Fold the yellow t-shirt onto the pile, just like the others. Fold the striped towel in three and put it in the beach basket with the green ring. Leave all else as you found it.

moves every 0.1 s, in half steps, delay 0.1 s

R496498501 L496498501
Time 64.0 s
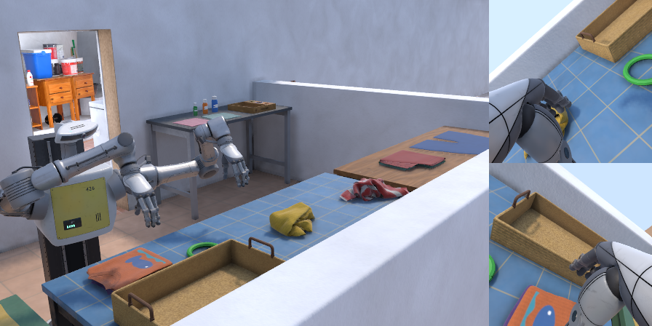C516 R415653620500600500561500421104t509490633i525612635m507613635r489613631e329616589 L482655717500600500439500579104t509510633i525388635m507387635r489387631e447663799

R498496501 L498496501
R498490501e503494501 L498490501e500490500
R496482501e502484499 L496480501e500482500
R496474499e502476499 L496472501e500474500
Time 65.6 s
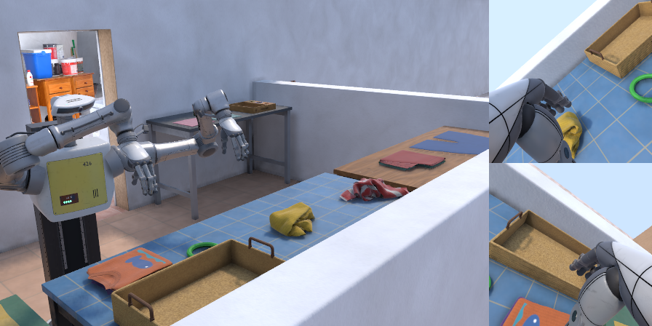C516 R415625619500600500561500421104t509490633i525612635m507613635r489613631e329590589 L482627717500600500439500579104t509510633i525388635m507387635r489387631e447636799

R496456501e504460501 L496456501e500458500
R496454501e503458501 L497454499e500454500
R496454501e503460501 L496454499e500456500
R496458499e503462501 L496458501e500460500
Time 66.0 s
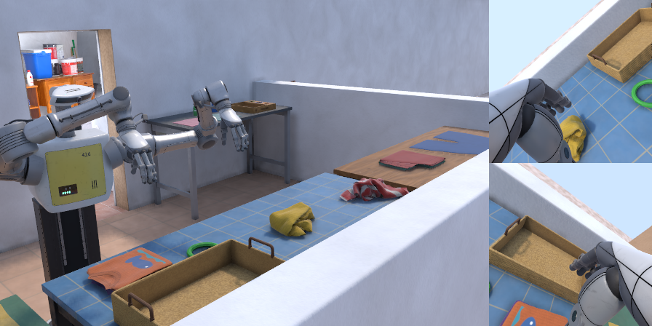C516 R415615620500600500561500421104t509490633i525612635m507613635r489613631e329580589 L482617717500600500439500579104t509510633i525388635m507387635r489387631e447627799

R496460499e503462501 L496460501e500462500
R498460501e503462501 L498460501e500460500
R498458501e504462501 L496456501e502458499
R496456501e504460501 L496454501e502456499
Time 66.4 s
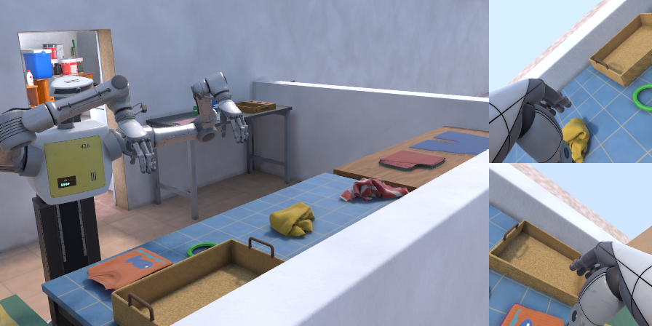C516 R415607619500600500561500421104t509490633i525612635m507613635r489613631e329571589 L482609717500600500439500579104t509510633i525388635m507387635r489387631e447618799

R496454501e503458501 L496454499e500454500
R496458501e503462501 L496458499e500458500
R496460499e503464501 L496458501e500460500
R496462499e502466499 L496462501e500464500
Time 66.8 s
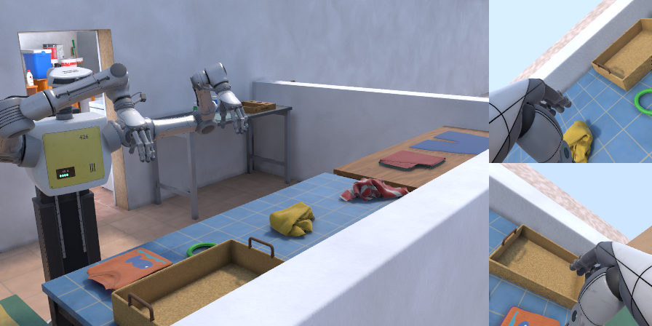C516 R415598620500600500561500421104t509490633i525612635m507613635r489613631e329562589 L482600717500600500439500579104t509510633i525388635m507387635r489387631e447609799

R496460501e504462501 L496458501e500460500
R496456501e504458501 L496454499e502456499
R496454501e503456501 L496454499e500454500
R496454499e503458501 L496456501e500456500
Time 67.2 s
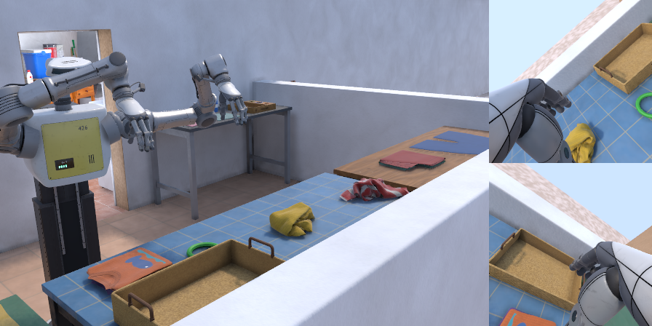C516 R415589620500600500561500421104t509490633i525612635m507613635r489613631e329554589 L482591717500600500439500579104t509510633i525388635m507387635r489387631e447601799

R496456499e504460501 L496456501e500458500
R498460501e504462501 L498460501e500460500
R498468501e504466499 L498466501e498466501
R496478501e504476499 L496476501e498476501
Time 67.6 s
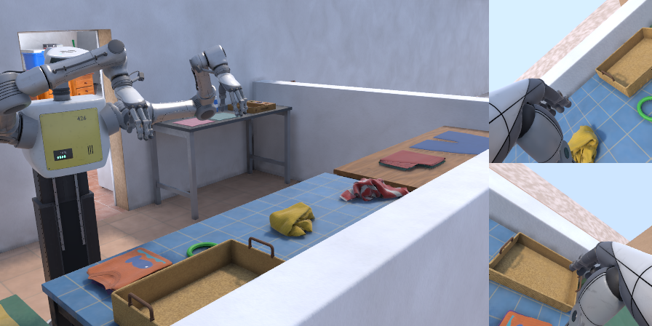C516 R415581619500600500561500421104t509490633i525612635m507613635r489613631e329545589 L482583717500600500439500579104t509510633i525388635m507387635r489387631e447592799

R496486501 L496484499e499484503
Le500490500
hold
R496496499 L496496501
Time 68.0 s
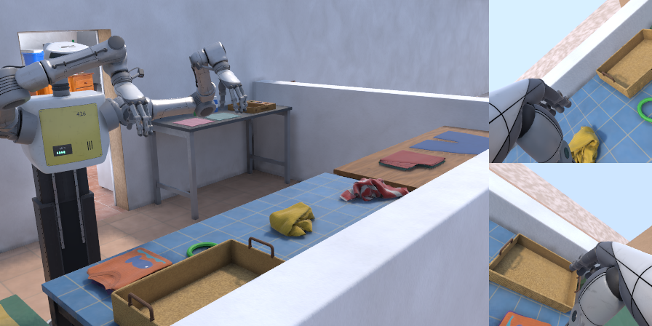C516 R415578620500600500561500421104t509490633i525612635m507613635r489613631e330541589 L482580717500600500439500579104t509510633i525388635m507387635r489387631e447588799

hold
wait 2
L496500499
L494504494499498503500e506508492
L491512484499498504500e512512484
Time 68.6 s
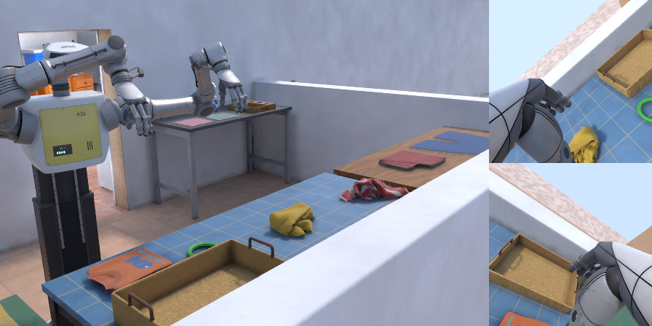C516 R415578619500600500561500421104t509490633i525612635m507613635r489613631e329541589 L482580717500600500439500579104t509510633i525388635m507387635r489387631e447588799

L490518476500496506500e516518478
L485524467498496507500e520526470
L479526456497496509500e524532463
L476528445497496509500e528532451
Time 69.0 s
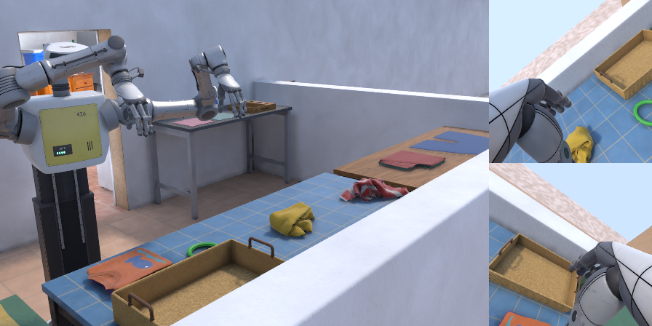C516 R415578619500600500561500421104t509490633i525612635m507613635r489613631e329541589 L480585712495600499437498577104t509510633i525388635m507387635r489387631e450593795

L470528434499496509500e533530439
L460528423499498509500e535530432
L453524414499498509500e536524423
L446518410500500506500e537522414
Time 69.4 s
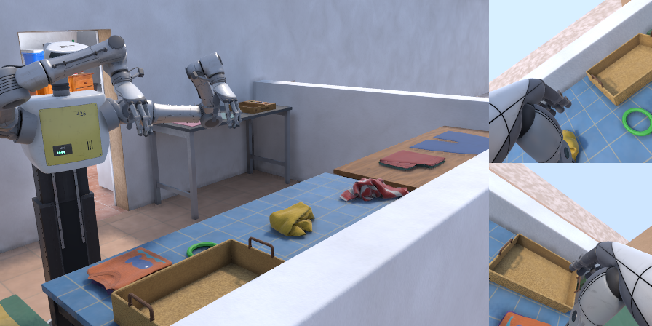C516 R415578619500600500561500421104t509490633i525612635m507613635r489613631e329541589 L474591698488599498435493576104t509510633i525388635m507387635r489387631e456599783

L438510407e537516406
L430504407500502500500e534508398
L427496410499504498500e530498398
L424492415501504496500e526488399
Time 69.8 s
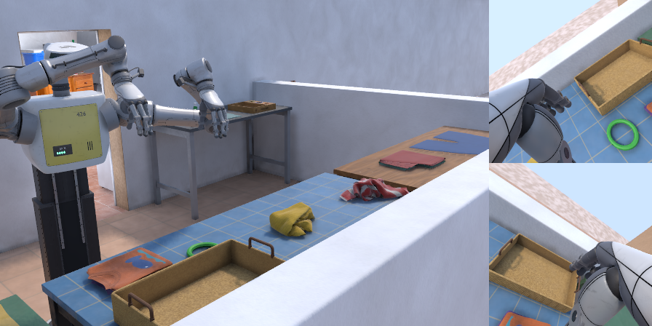C516 R415578619500600500561500421104t509490633i525612635m507613635r489613631e329541589 L462595678485599500435491576104t509510633i525388635m507387635r489387631e464601763

L423488424499504492500e520480401
L427486436499504490500
L432486444499504490500
L439486455499504490500e504470429
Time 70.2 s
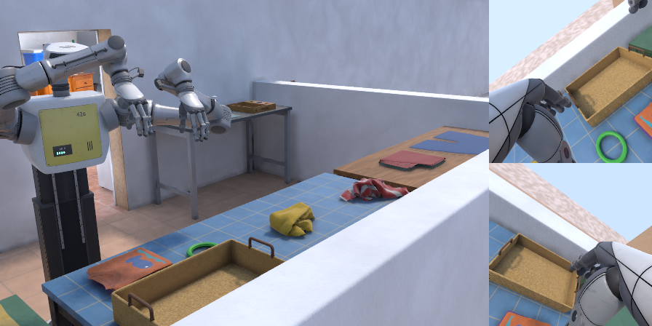C516 R415578619500600500561500421104t509490633i525612635m507613635r489613631e330541589 L447593661491600501437494577104t509510633i525388635m507387635r489387631e469596742

L447486465499504492500e503470444
L458488476498502492500e500480456
L469492483498502494500e500490466
L480494490e501494483
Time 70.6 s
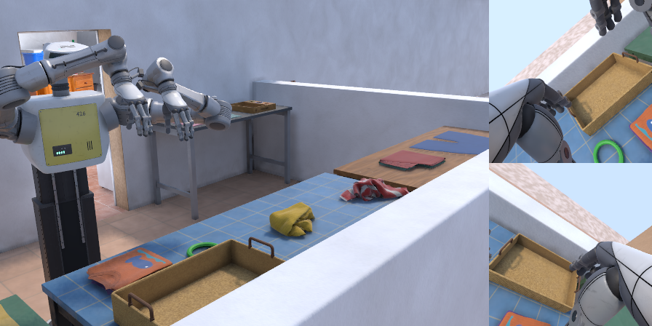C516 R415578619500600500561500421104t509490633i525612635m507613635r489613631e330541589 L437591654498600501438498579104t509510633i525388635m507387635r489387631e469589729

hold
hold
L496496501
hold
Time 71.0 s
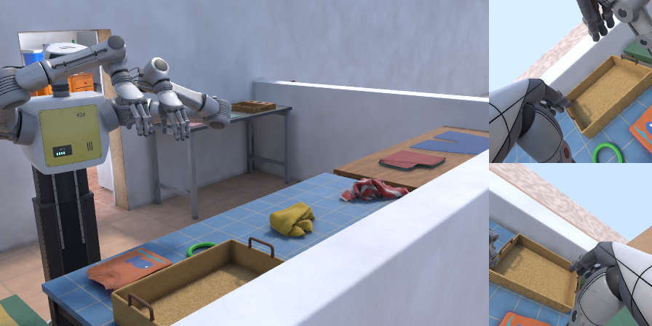C516 R415578619500600500561500421104t509490633i525612635m507613635r489613631e330541589 L434590652500600500439500579104t509510633i525388635m507387635r489387631e469588726

hold
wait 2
L494496500
hold
hold
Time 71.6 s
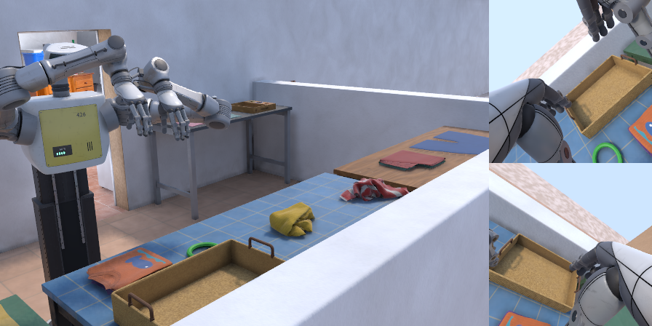C516 R415578619500600500561500421104t509490633i525612635m507613635r489613631e330541589 L434590651499600500439500579104t509510633i525388635m507387635r489387631e469588726

R458504482
R421512463
R402514450
R402512450
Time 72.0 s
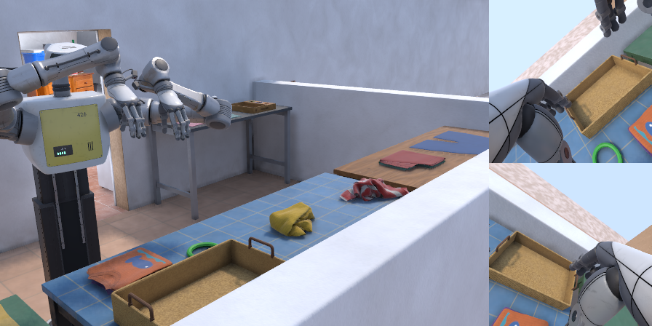C516 R410579617500600500561500421104t509490633i525612635m507613635r489613631e322542584 L434590652499600500439499579104t509510633i525388635m507387635r489387631e469588726

R405512453
R407514454
R405514455
R405514453
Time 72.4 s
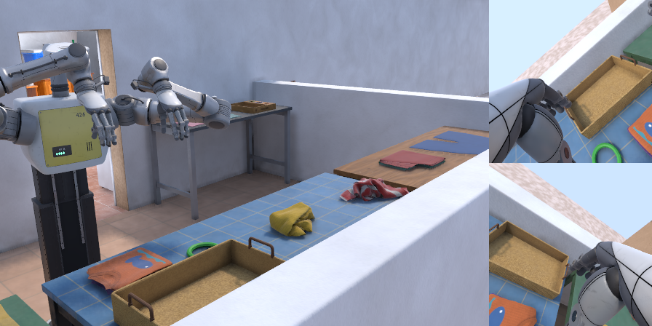C516 R390582607501600500561499421104t509490633i525612635m507613635r489613631e302545576 L434590651499600500439499579104t509510633i525388635m507387635r489387631e469588726

R405514453
R405514453
R405514453
R407514454
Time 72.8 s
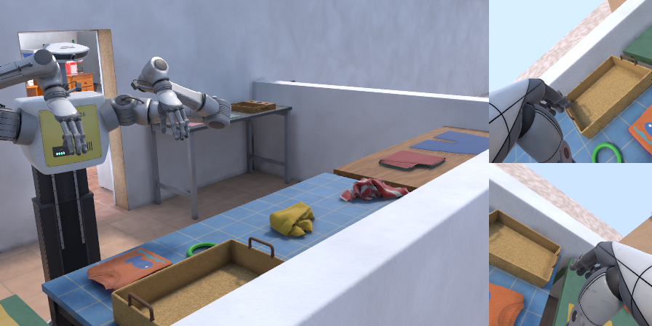C516 R368586595500600500561500421104t509490633i525612635m507613635r489613631e278550572 L434590651499600500439499579104t509510633i525388635m507387635r489387631e469588726

R408514456
R415512458
R446506476
R480502492 L499498503
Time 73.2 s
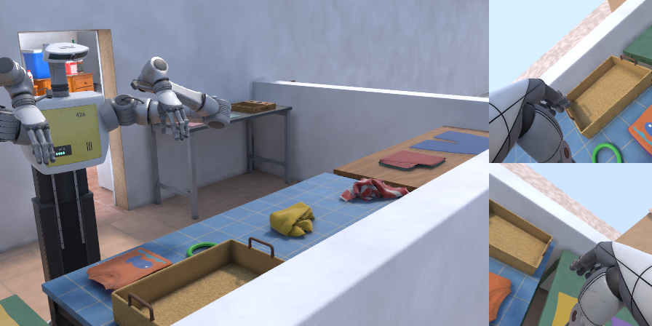C516 R349590585500600500561500421104t509490633i525612635m507613635r489613631e252554575 L433590651499600500439499579104t509510633i525388635m507387635r489387631e469588726

hold
hold
hold
hold
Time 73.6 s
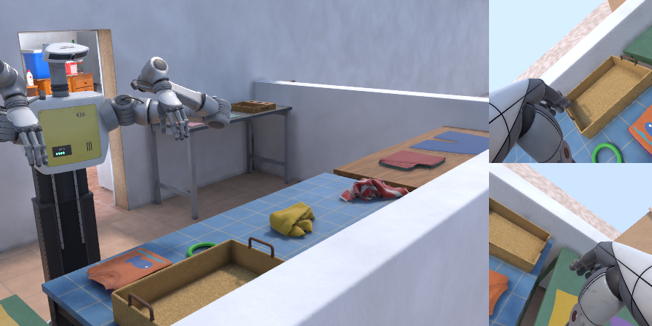C516 R347590584500600500561500421104t509490633i525612635m507613635r489613631e249554576 L434590651499600500439499579104t509510633i525388635m507387635r489387631e469588726

R496496506
R496496506
hold
hold
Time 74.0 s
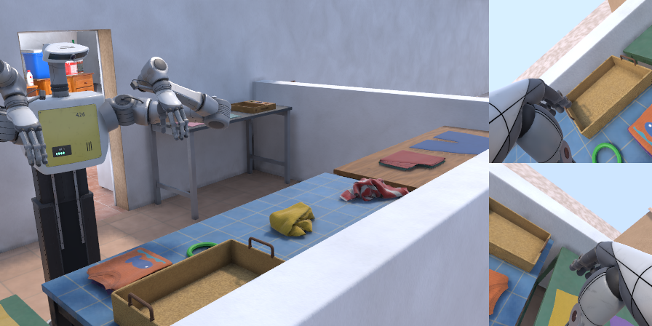C516 R346590584500600500561500421104t509490633i525612635m507613635r489613631e249554577 L433590651500600500439500579104t509510633i525388635m507387635r489387631e469588726

hold
B500503500
B499509501
B499517502
B498524504
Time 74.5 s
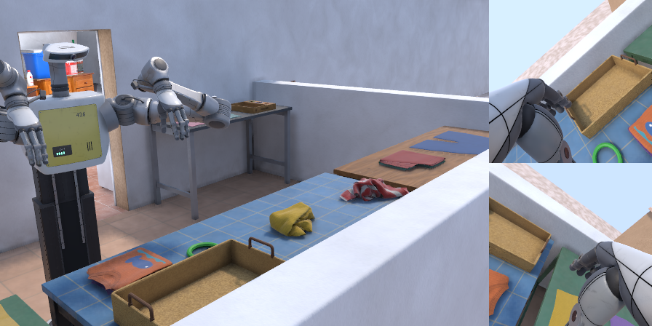C516 R347590585500600500561500421104t509490633i525612635m507613635r489613631e250554578 L434590652500600500439499579104t509510633i525388635m507387635r489387631e470588727

B498532505
R504496507 B497538505
B497544505
B496550507
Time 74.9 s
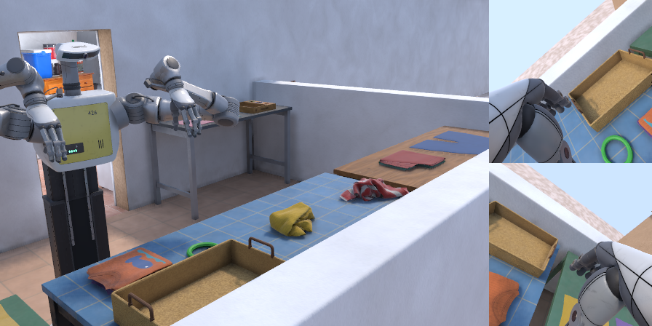C516 R359590595500600500562500422104t509490633i525612635m507613635r489613631e262554585 L445590663500600500438499578104t509510633i525388635m507387635r489387631e480588738

B496555508
B495559508
B495563508
B495567509
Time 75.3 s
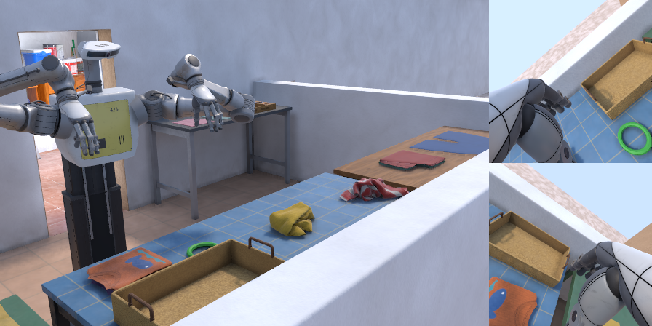C516 R378590611500600500564500423104t509490633i525612635m507613635r489613631e282554600 L463590681500600500436500577104t509510633i525388635m507387635r489387631e496588757

B495570509
B494571510
B494572510
B494573510
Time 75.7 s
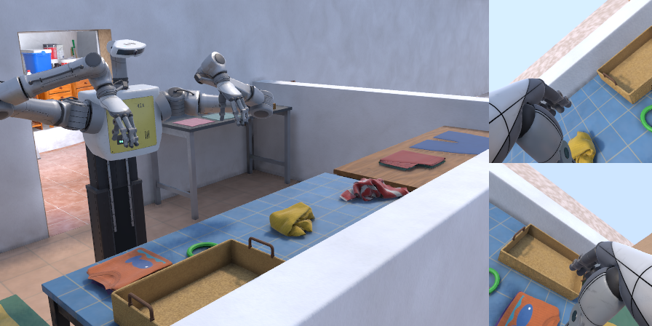C516 R403590633500600500566500425104t509490633i525612635m507613635r489613631e307554619 L486590705500600500434499575104t509510633i525388635m507387635r489387631e517588782

B494573509
B494571510
B495569510
B495566509
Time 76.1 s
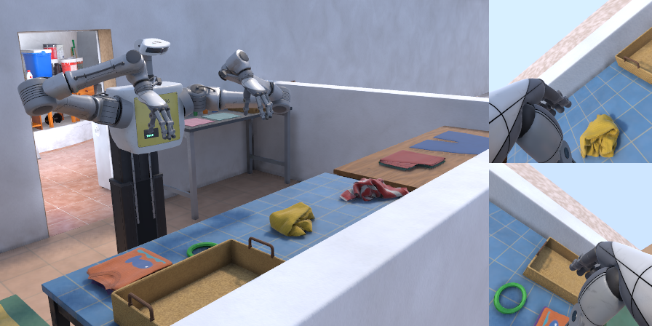C516 R429590657500600500568500427104t509490633i525612635m507613635r489613631e333554641 L510590732499600500432500573104t509510633i525388635m507387635r489387631e538588809

B495564508
B495559508
B496555508
B496549507
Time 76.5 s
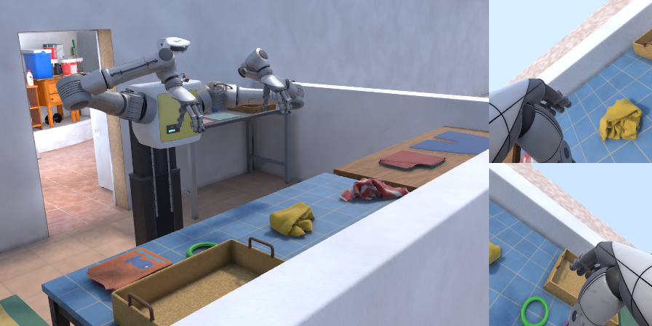C516 R451590679500600500570500429104t509490633i525612635m507613635r489613631e355554660 L530590756499600500430499571104t509510633i525388635m507387635r489387631e556588834

B497544506
B497537505
B498530504
B498524503
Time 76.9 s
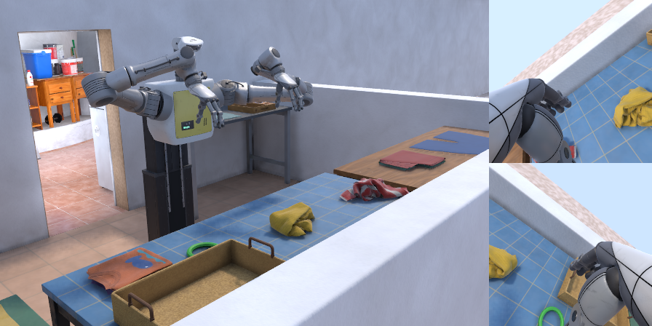C516 R466589695500600500572500430104t509490633i525612635m507613635r489613631e370554673 L543590773499600500429500570104t509510633i525388635m507387635r489387631e568588851

B499517502
B500509501
hold
hold
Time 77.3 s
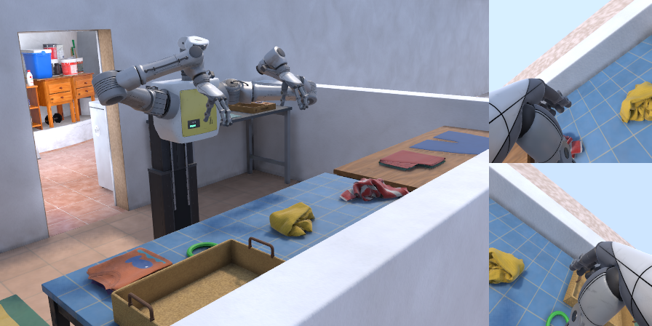C516 R472589701500600500572500431104t509490633i525612635m507613635r489613631e376554679 L549590780499600500428500570104t509510633i525388635m507387635r489387631e573588858

hold
hold
hold
hold
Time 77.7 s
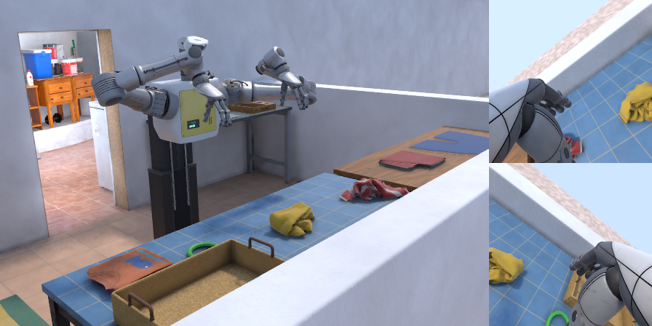C516 R471590700500600500572500431104t509490633i525612635m507613635r489613631e376554679 L548590779500600500428499570104t509510633i525388635m507387635r489387631e573588858

hold
hold
hold
R514530506t500503501i500497501m500497500r500497500 L506532481t500497501i500503501m500503500r500503500e499496515
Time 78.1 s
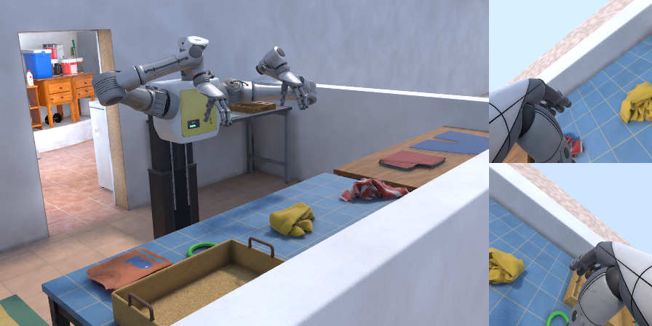C516 R471590701500600500572500431104t509490633i525612635m507613635r489613631e376554679 L548590779499600500428500570104t509510633i525388635m507387635r489387631e573588858

R533562510t501506501i500494501m500493500r500493500 L515566462t501494501i500507501m500507500r500507500e498490526
R544576511t501509500i500491500m500490500r500491500 L523582453t501491500i500509500m500510500r500509500e499492521
R544576511t502510500i500490500m500490500r500490500 L522584451t501496500i500505500m500505500r500505500e499520498
R542574512t502509500i500491499m500490500r500490500 L520582451t500498499i500502499m500505500r500505500
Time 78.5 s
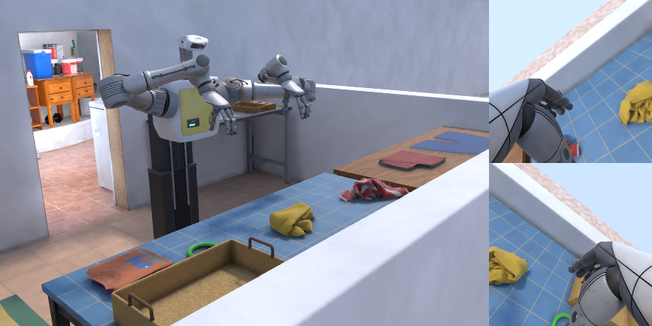C516 R477600702500600500572500431093t510496634i525605636m506606635r489606631e383558676 L551601772499600501428499570093t510504634i525395636m506394635r489393631e573586861

R540572512t501504500i500496500m500495500r500495500 L518580452t500499500m500501500
R538574513t501504500i500496500m500495500r500495500 L518580452t500490501i500505501m500503500
R540574512t501504500i500496500m500496500r500496500 L518582452t500498500i500501500m500501500
R540574512t500501500i500499500m500499500 L518582452t500494500i500504500m500502500
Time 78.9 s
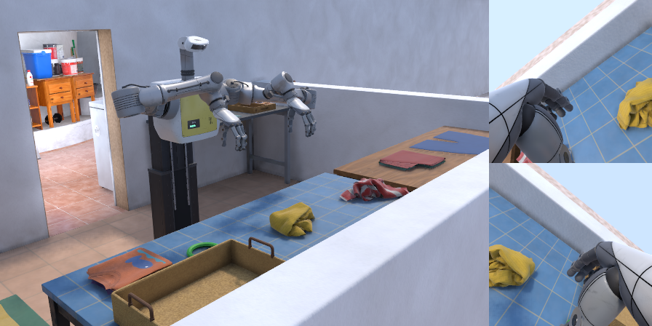C516 R486617704499600500572501431077t511504634i525597636m506597635r489598631e395567674 L556619761499600501428499570086t510500634i525398635m506398635r489398631e572597857

R540574512t500510500i500495500m500497500 L518582452t500503499i500499499m501500500
R539574510t500501500i500499500m500499500 L518582452i500499500m500499500
R539574510t500506500i500496500m500497500 L518582452m500499500
R540574512t500497500i500501500m500501500 L517582450
